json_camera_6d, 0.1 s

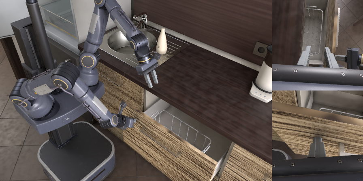R -13 165 1369, 52 9 85, 82 20 -53, 0. L 86 -38 1263, 33 87 37, -68 49 -54, 34. Camera 1318, 0 -75 -67
{"right": {"position": [-0.013, 0.165, 1.369], "rotation": [0.213, -0.977, -0.029, 0.824, 0.196, -0.531], "gripper": 0.000}, "left": {"position": [0.086, -0.038, 1.263], "rotation": [0.649, 0.074, -0.757, -0.685, 0.490, -0.539], "gripper": 0.034}}

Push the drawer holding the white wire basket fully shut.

{"right": {"position": [0.028, 0.136, 1.401], "rotation": [0.208, -0.978, -0.033, 0.824, 0.194, -0.533], "gripper": 0.000}, "left": {"position": [0.087, -0.038, 1.263], "rotation": [0.649, 0.074, -0.757, -0.685, 0.489, -0.540], "gripper": 0.034}}
